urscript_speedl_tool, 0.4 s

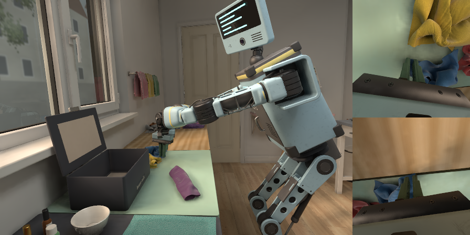R -88 367 1296, -10 99 2, 99 10 -5, 9. L -99 366 1153, -10 99 4, -93 -10 36, 8. Base. Camera 389, -1 14 99, 100 5 0

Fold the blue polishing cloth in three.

speedl(in_tool([0.000, 0.001, 0.012, 0.00, 0.00, 0.00]), a=5) # right
rq_move(233) # right
speedl(in_tool([0.001, -0.002, 0.011, 0.00, 0.00, 0.00]), a=5) # left
rq_move(234) # left
set_base([0.000, 0.000, 0.000])
